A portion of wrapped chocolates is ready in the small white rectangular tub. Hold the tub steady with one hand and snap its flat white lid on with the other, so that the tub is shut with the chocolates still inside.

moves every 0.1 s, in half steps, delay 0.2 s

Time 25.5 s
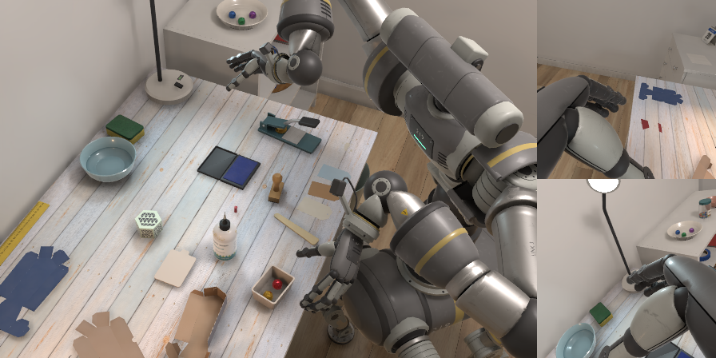C548 R485724532417555495499508600081t513490603i518589604m503590605r489590602l476588586e531667579 L521726400426568498494495600081t513510603i518411604m503410605r489410602l476412586e604708368

hold
Lm500501500
Li498500500m500516499r500509501l500502501
Li497500500m500537488r500536496l502520506
Li496500500m501547468r502554473l505545497
Li497500500m502536463r502545457l506552473
Lm501516473r502521461l504534460
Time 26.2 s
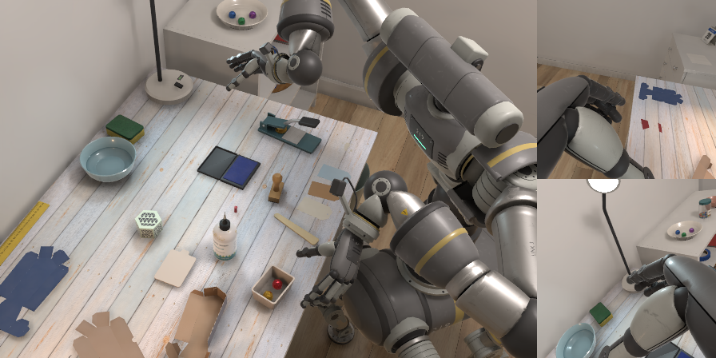C548 R485724532417555495499508600081t513490603i518589604m503590605r489590602l476588586e531667579 L521726400426568498494495600069t513510603i515411604m504447593r489446597l478434591e604708368

Li499500500m501504488
Lm500502494l500500487
Lm500500496r500500498l500499496
Rm500499500 Lm500500497r500500498
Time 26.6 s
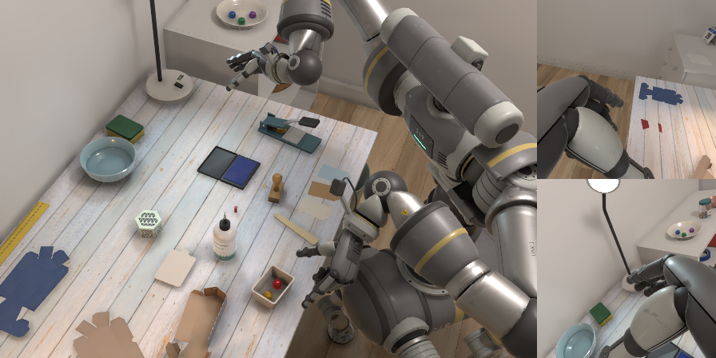C548 R485724532417555495499508600081t513490603i518589604m503590605r489590602l476588586e531667579 L521726400426568498494495600061t513511603i513411604m505463565r491467558l482468552e604708368

Ri498500500m500484499r500491501l500498501
Ri496500500m500463488r500464495l502480506
Ri496500500m501453468r502446473l505455497 Lr500500499
Ri497500500m502464463r502456456l506448473
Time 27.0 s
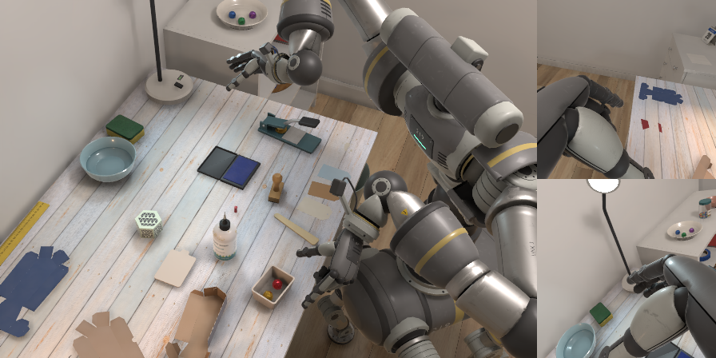C548 R485724532417555495499508600078t513490603i516589604m503572603r489577603l477583588e531667579 L521726400426568498494495600061t513511603i513411604m505463563r491467557l482467551e604708368

Rm502484473l504466460 Lr500499499
Rm501496488
Rm500498494l500500488
Rm500499496r500500498l501500497
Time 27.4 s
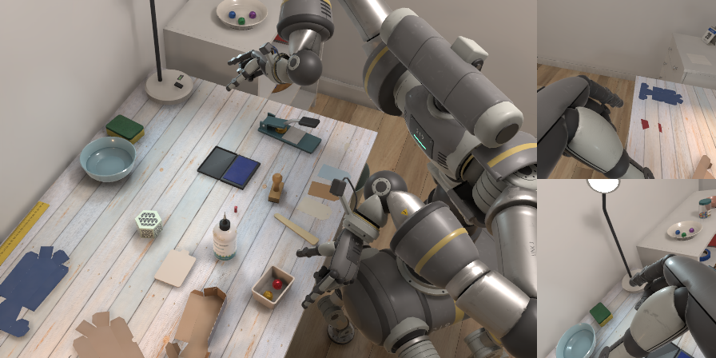C548 R485724532417555495499508600061t513489603i513589604m505537567r491533560l482532555e531667579 L521726400426568498494495600061t513511603i513411604m505463563r491466556l482467551e604708368

R499500502m500500497r500500498l501500498
R496498509496506501500
R493496522490514500500r500500498
R489494540484520502500e518512533
